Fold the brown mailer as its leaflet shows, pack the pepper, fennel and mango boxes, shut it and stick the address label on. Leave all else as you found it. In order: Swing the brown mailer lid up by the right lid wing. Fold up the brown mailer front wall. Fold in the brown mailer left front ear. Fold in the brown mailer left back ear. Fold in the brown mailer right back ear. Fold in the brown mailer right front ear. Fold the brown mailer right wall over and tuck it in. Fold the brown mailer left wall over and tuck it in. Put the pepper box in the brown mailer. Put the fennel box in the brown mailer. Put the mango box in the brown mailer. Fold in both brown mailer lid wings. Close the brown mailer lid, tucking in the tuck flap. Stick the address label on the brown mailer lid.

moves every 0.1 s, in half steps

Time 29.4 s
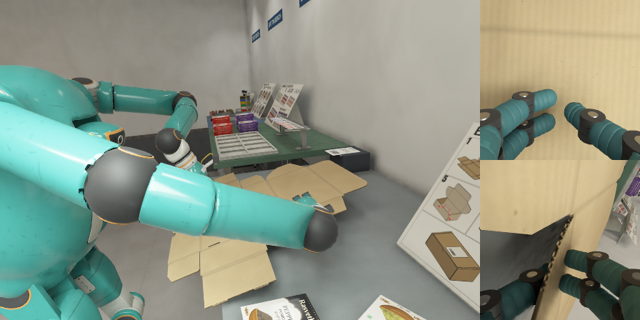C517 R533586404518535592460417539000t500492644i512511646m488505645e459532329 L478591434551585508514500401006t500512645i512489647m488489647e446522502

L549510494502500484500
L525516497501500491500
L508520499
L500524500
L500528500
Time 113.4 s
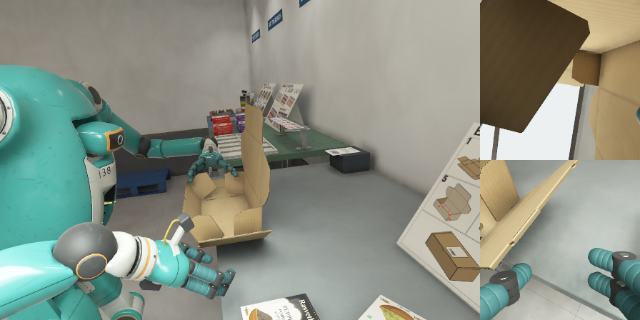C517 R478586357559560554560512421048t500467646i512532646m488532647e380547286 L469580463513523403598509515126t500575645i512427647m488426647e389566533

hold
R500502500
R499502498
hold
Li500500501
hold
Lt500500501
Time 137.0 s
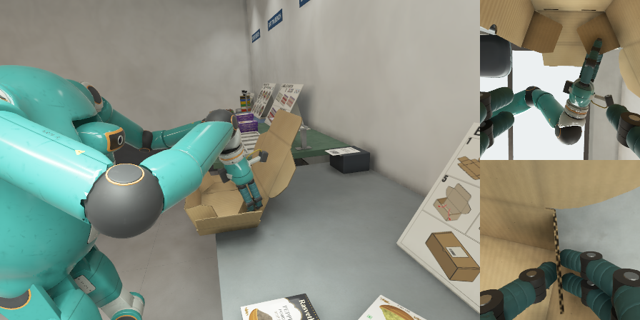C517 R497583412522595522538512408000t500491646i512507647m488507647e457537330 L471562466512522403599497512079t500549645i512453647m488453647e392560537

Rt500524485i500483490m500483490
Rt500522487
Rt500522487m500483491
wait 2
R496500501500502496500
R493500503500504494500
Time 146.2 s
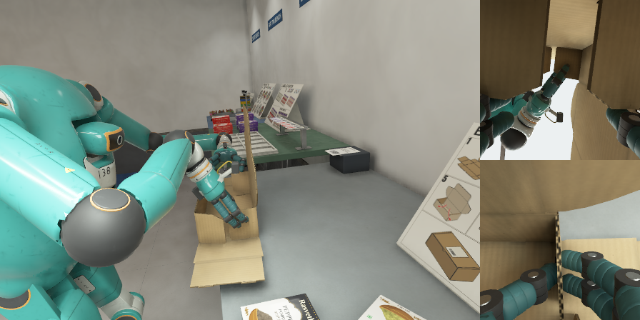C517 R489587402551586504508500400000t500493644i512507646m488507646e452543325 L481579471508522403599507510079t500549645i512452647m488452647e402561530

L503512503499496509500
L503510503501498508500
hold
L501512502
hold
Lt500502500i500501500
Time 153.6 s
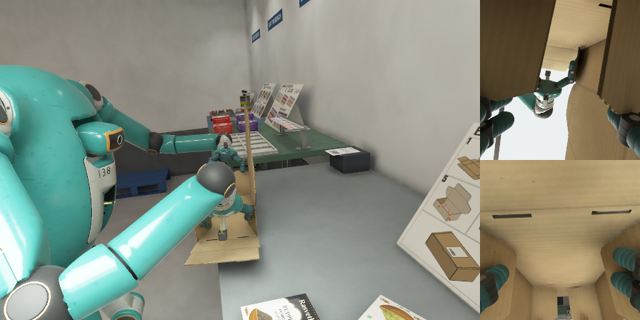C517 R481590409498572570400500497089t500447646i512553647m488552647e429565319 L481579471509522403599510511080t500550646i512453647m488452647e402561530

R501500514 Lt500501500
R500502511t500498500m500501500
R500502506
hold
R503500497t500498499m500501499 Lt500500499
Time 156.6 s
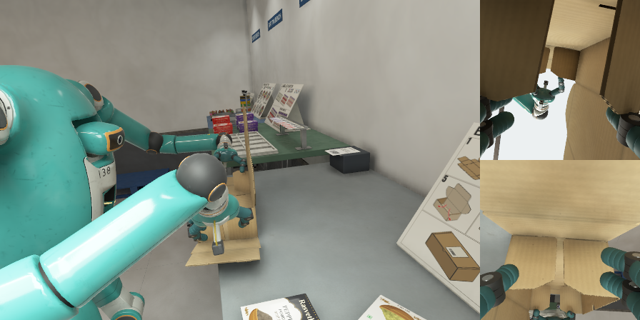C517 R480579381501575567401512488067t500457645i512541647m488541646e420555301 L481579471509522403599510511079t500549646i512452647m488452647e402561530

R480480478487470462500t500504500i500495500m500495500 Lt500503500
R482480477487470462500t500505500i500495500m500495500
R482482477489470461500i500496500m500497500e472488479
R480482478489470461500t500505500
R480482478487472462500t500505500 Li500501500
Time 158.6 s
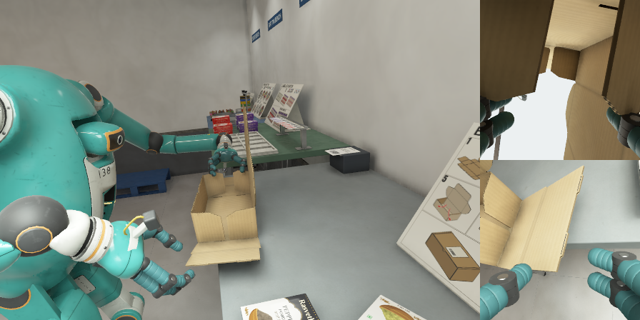C517 R462580353556565551533539414047t500467645i512532647m488531647e364546287 L481579471509522403599510511080t500549645i512452647m488452647e402561530

R497568493485476467500
R510582503487480473500e486528518
R527560513493486481500e515538518
R539528521e537538513
R538510520497498499500
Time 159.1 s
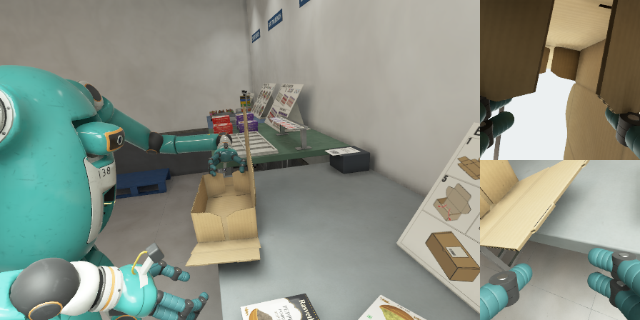C517 R466595355561557555553522418047t500467645i512532647m488531647e364553292 L481579471509522403599510511079t500548646i512452647m488452647e402561530

R527504515
R514502508 Lt500502499i500501500
R505500502 Lt500503499
hold
hold
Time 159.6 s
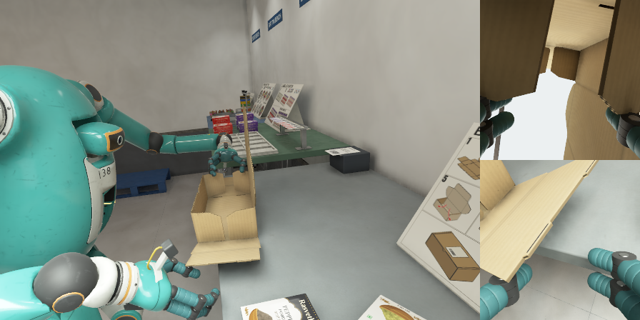C517 R470595357561557555553521418047t500467645i512532647m488531647e368556293 L481579471509522403599510511079t500548645i512452647m488452647e402561530

hold
hold
R503488503501498504500
R506476509503494507500
R509466512502492510500
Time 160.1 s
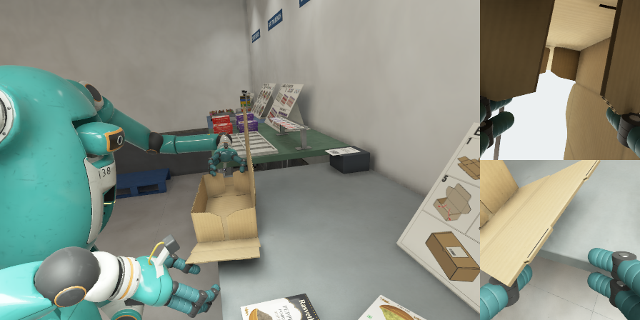C517 R470593358558558557554524420047t500467645i512532647m488531647e370554291 L481579471509522403599510511079t500549645i512452647m488452647e402561530

R510460515503492512500
R509456522502494516500
R508452527501496519500
R511448532499496520500
R510446537497496520500 Lt500501501
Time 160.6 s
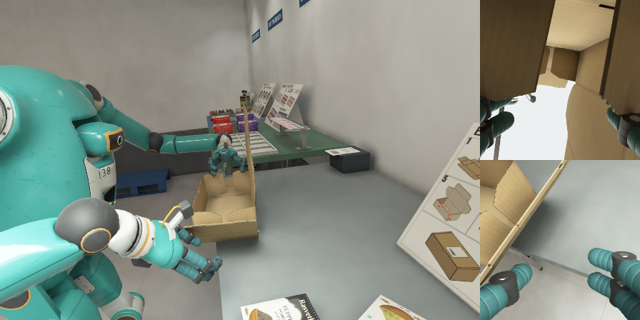C517 R472580364546566560554533423047t500467645i512532647m488531647e385549287 L481579471509522403599510511080t500549645i512452647m488452647e402561530

R508448546497498520500
R508452553497502520500
R506458560500502522500t500499501 Li500502499
R507464562502502523500 Lt500502500
R507472562504502520500
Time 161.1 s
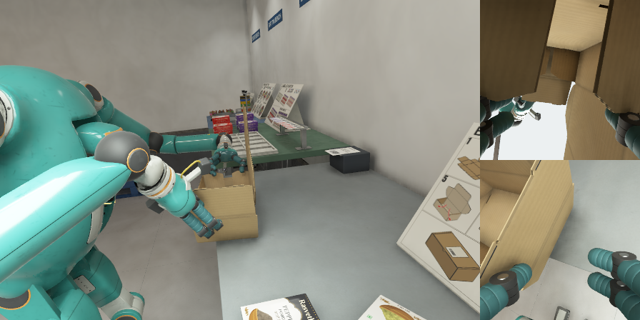C517 R473568379532574559547542422048t500467646i512532647m488531647e409545289 L481579471509522403599510511078t500548646i512453646m488452647e402561530

R508480559505502517500 Li500501500
R508488548503504514500
R508494536499504509500 Lt500503499
R505498519500504504500 Li500500501
R503500507
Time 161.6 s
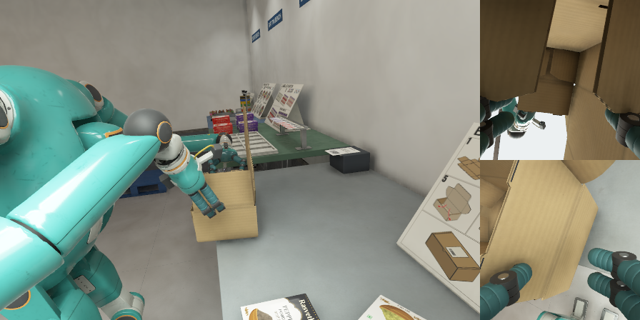C517 R474565390525577559539547421047t500467646i512532647m488531647e423546296 L481579471509522403599510511078t500548645i512453646m488452647e402561530

Rt500500499
Lt500503500
R503500503
R507502523500502504500t500499500
R510502541499508509500 Lt500503500
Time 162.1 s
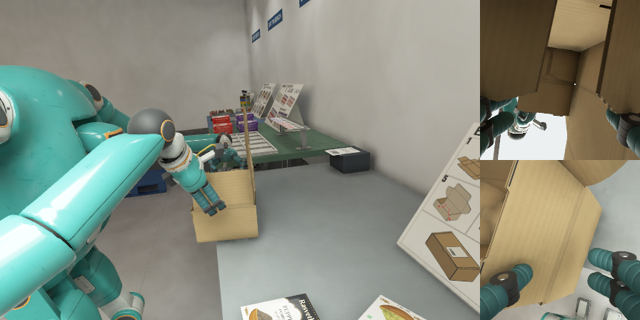C517 R475565394525577559537548421047t500468645i512532647m488531647e425547298 L481579471509522403599510511079t500549645i512452647m488452647e402561530

R510506537497514510500t500498501
R511512522499516509500
R510514513501518508500
R508514514498518507500
R510518515498512505500
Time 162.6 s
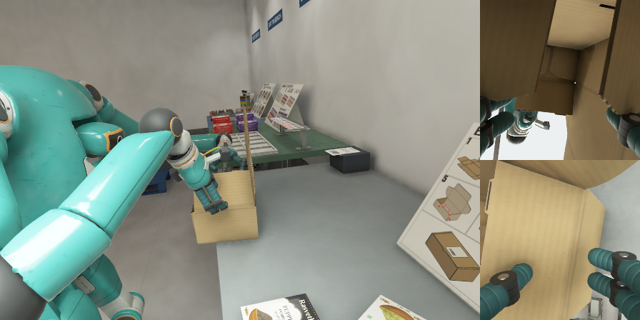C517 R477568399527580554521550416047t500468645i512532647m488531647e431550305 L481579471509522403599510511079t500549645i512452647m488452647e402561530

R512522515498506505500t500498500
R513524512496502506500t500498500 Lt500503501
R513522510495500509500
R513520506
R512516502498502505500 Lt500502500
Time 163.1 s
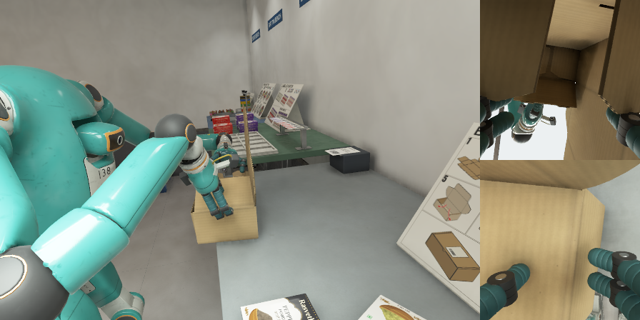C517 R480573401523582552517549414049t500465645i512532647m488531647e434552309 L481579471509522403599510511080t500549646i512452647m488452647e402561530

R507510502
R504504500498500501500t500501500
Rt500502500 Li500501500
hold
R503504501 Lt500502499
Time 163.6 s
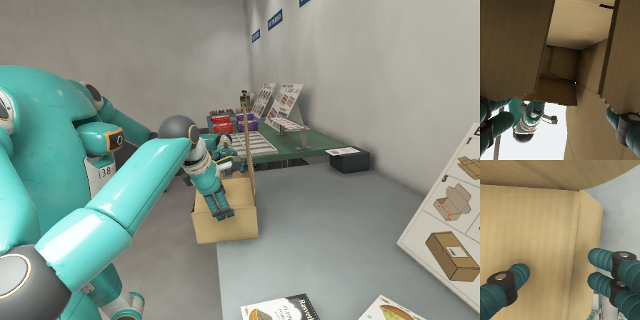C517 R481574401523583551516548414049t500465645i512532647m488531647e435552310 L481579471509522403599510511079t500549646i512452647m488452647e402561530

R502506506494502500500t500503500
R503510507487504501500
R504512509485506500500
R503514507482506498500
R503516507478506500500
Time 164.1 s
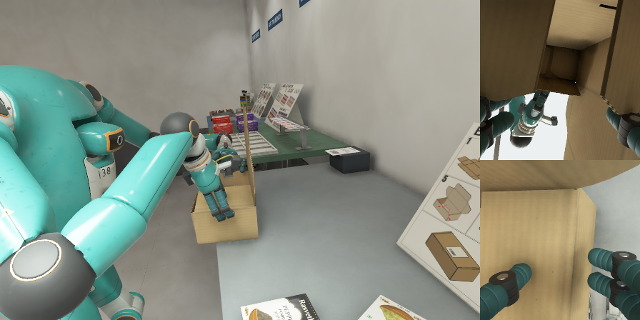C517 R481576403525588539513537408048t500467645i512532647m488531647e439551314 L481579471509522403599510511079t500549645i512452647m488452647e402561530

R503516507477506501500
R503516507477506501500t500502500
R502518506478506500500
R504520505480506497500
R506520504481506497500 Lt500501501
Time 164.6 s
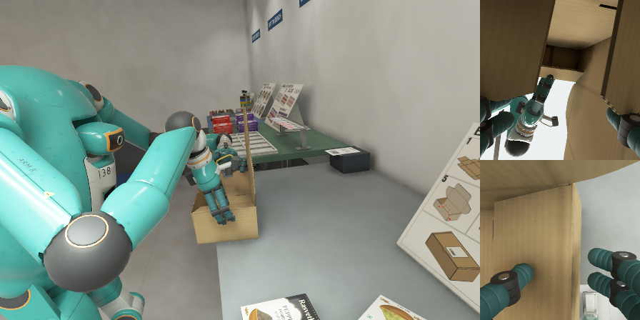C517 R481581404528594520508518402046t500468645i512532647m488531647e447550323 L481579471509522403599510511079t500549645i512452647m488452647e402561530

R510520503481506497500
R511522500483506494500
R509526496484506493500t500500501
R507528495487504494500t500500501e507496512
R509526494488504496500e509490507
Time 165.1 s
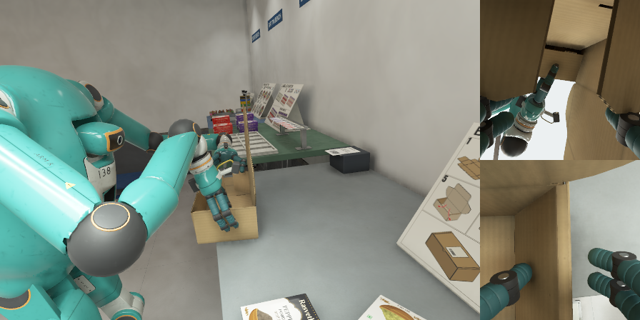C517 R483586403533594505504504400048t500467646i512532647m488531647e450549328 L481579471509522403599510511079t500548646i512452647m488452647e402561530

R510524492490504495500e508488503
R508524493493502494500t500501500
R506522493498500494500t500501499 Lt500502499
R504522494498500494500
R504522494499500496500
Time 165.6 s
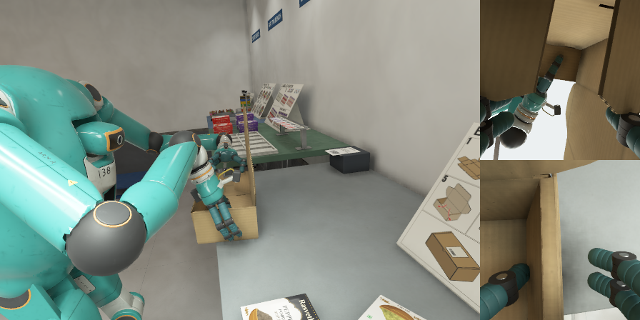C517 R485592402538592501503500400049t500466646i512532647m488531647e450549328 L481579471509522403599510511079t500548645i512452647m488452647e402561530

R503514497501500497500
Rt500503500
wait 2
Rt500501500i500495500m500495500
Rt500500499
Rt500500499i500495500m500495500
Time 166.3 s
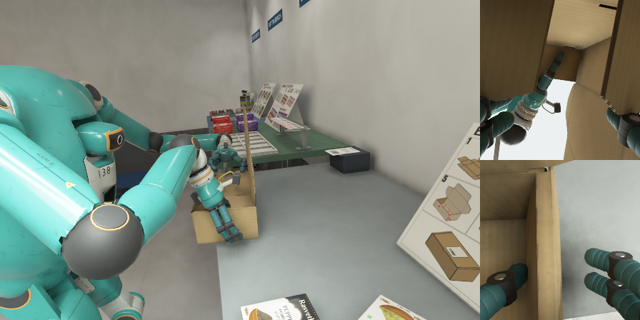C517 R485593401539592502503501400046t500464645i512528647m488528647e449549327 L481579471509522403599510511079t500549645i512452647m488452647e402561530

Rt500501500i500495500m500495500 Li500502500
Rt500500501i500495500m500495500 Lt500502501
Ri500495500m500495500
Ri500495500m500495500
Ri500495500m500495500 Lt500501500i500501500
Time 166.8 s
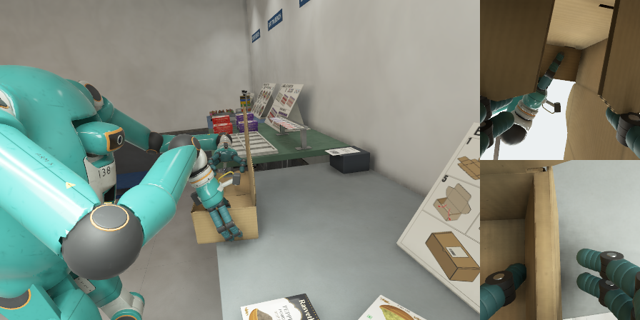C517 R485593401539592502503501400041t500463646i512521646m488521647e449549327 L481579471509522403599510511079t500549646i512453647m488452647e402561530

Rt500501499i500495500m500495500
Ri500495500m500495500
Ri500495500m500495500 Lt500502500
Rt500501500i500495500m500495500
Rt500501500i500495500m500495500
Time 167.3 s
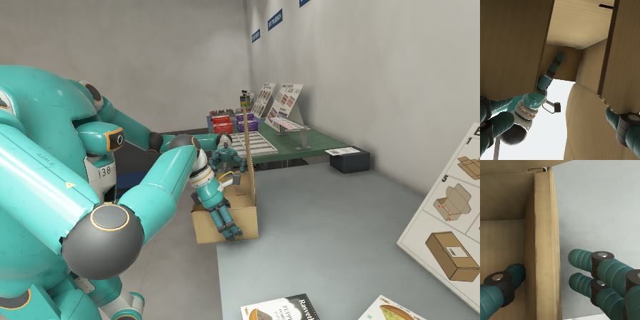C517 R485593401539592501503501400035t500462645i512515647m488514647e449549327 L481579471509522403599510511079t500548646i512453647m488452647e402561530

Ri500495500m500495500
Rt500501500i500495500m500495500
Ri500495500m500495500
Ri500495500m500495500
Ri500495500m500495500 Lt500502499
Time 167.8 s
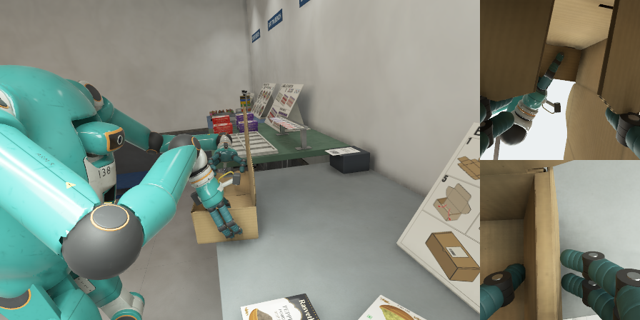C517 R485593401539592502503501400029t500462646i512508647m488508647e449549327 L481579471509522403599510511079t500548646i512453647m488452647e402561530

Rt500503499i500499499m500499499
Rt500513498i500493496m500493496 Li500500499
Rt500522495i500487493m500487493 Li500500499
Rt500526493i500484491m500483491 Lt500502500i500501500
Rt500523494i500484492 Li500500501
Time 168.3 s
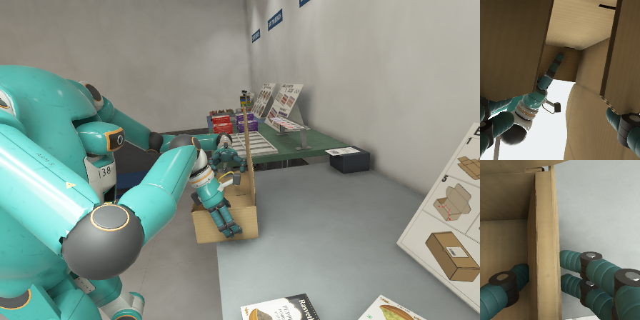C517 R485593401539592501503501400021t500468645i512506645m488505645e449549327 L481579471509522403599510511079t500548645i512453646m488452647e402561530

Rt500523493i500482491m500482491
Ri500482491m500482491
Lt500502501
R500500504500500500500
Rt500516495i500482492m500482492
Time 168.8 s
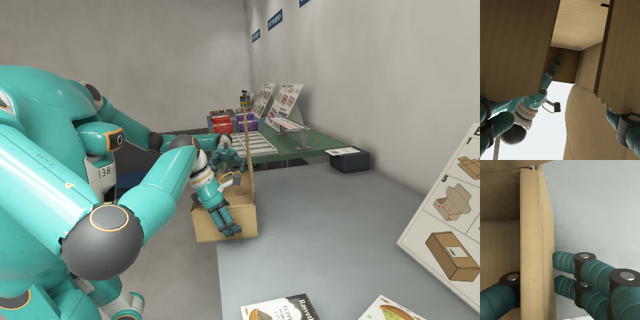C517 R485593401539592501502500400004t500479642i512500643m488499643e449549327 L481579471509522403599510511079t500548646i512452647m488452647e402561530

hold
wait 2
Rt500515495m500485492
hold
hold
R500502506t500511496i500490495m500490495
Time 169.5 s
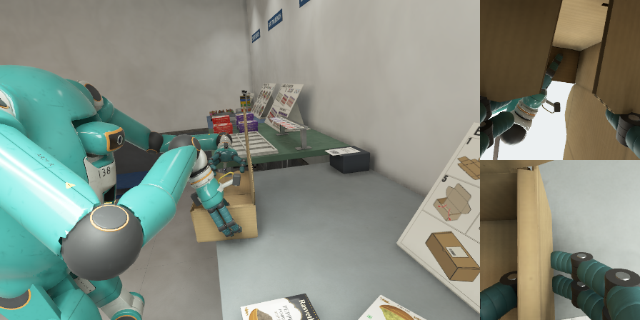C517 R485593400539592501502500400004t500478643i512499644m488498645e449549327 L481579471509522403599510511079t500548646i512452647m488452647e402561530

R500504506t500508498i500492497m500492496
R500504506t500505499i500494498m500493497 Lt500503499
R500506506t500504499i500493497m500494497
Rt500503499m500493497
R500508506t500502499i500494497m500494497 Lt500502500
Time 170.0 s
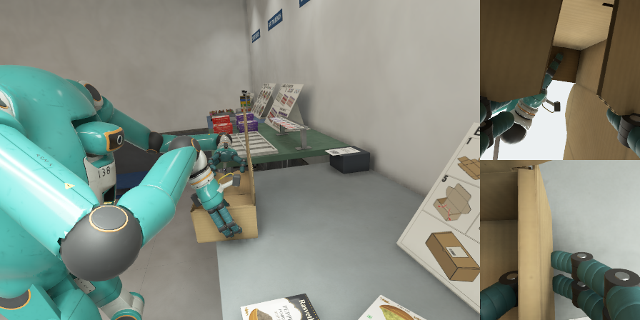C517 R485594401539592501502500400005t500477644i512499645m488499645e449550327 L481579471509522403599510511080t500549645i512452647m488452647e402561530

R500510506
R500512506t500502500i500495498m500495498
Ri500496498
Rt500502500 Lt500501500
Rm500496498
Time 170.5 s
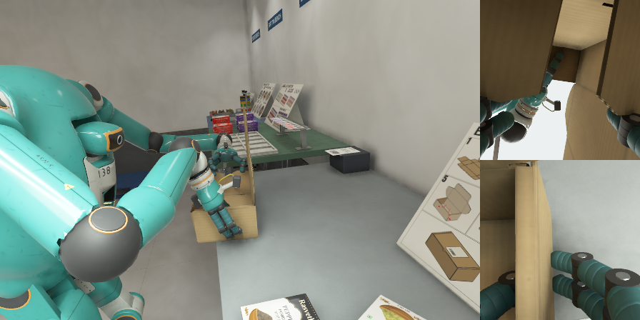C517 R485594401539592501502500400006t500476644i512499645m488499645e449550327 L481579471509522403599510511079t500549645i512453647m488452647e402561530

Rt500501499 Li500500499
hold
Ri500496499
Li500499500
hold
Rt500501500i500498499m500498499
R500504506t500500501i500499499m500499500 Li500498500
R500502506t500499500i500501500m500501500
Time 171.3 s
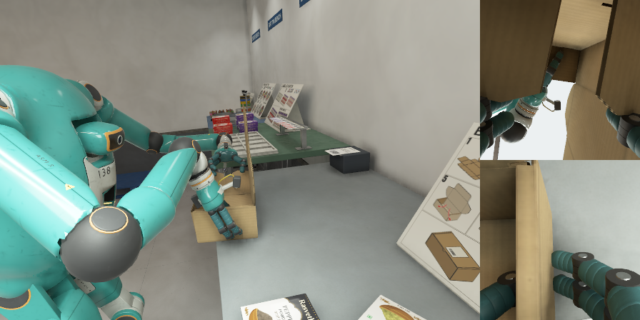C517 R485595401539592501502500400007t500476644i512500645m488500645e449550327 L481579471509522403599510511079t500549645i512453646m488452647e402561530

R500500504t500497500i500502500m500502500 Lt500501501i500498501
R500498504t500496500i500503500m500503500
R501498504t500493501i500509500m500509500
R501498502t500487501i500526500m500527500
R500498500t500489501i500527500m500526500 Lt500502500
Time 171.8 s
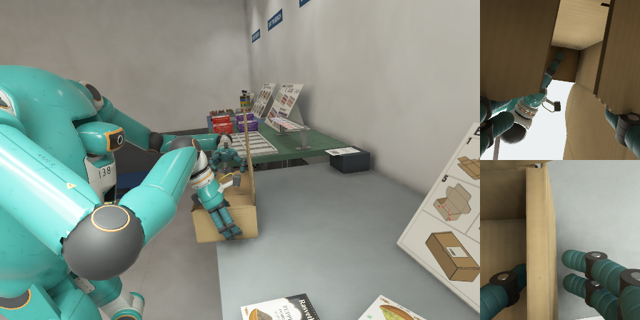C517 R485594401539592501502500400032t500466645i512515646m488515646e449550327 L481579472509522403599510511079t500548646i512452647m488452647e402561530

R500496500t500494501i500520501m500520501
Rt500501501
R502498499t500505501i500502501 Lt500502499
Rt500506500 Li500499499
Rt500506500
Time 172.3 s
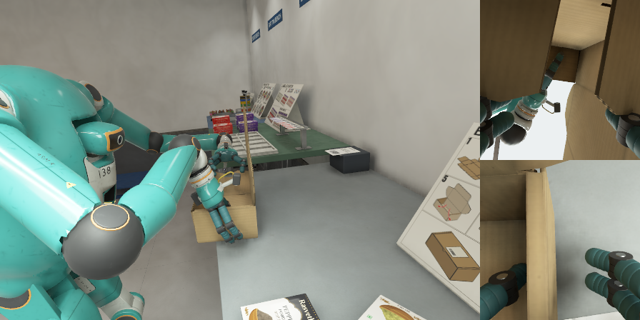C517 R485593401539592501502500400045t500467646i512529647m488529646e449549327 L481579471509522403599510511079t500548645i512452647m488452647e402561530

hold
Rt500502500
Lt500503500i500499500
R501492502t500494500i500507500m500506500 L498502501t500494500i500507500m500507500
R501470502t500485500i500515500m500515500 L498482501t500489500i500512500m500512500
R501440502t500477500i500523500m500523500e528454500 L498466516501500502500i500512500m500512500
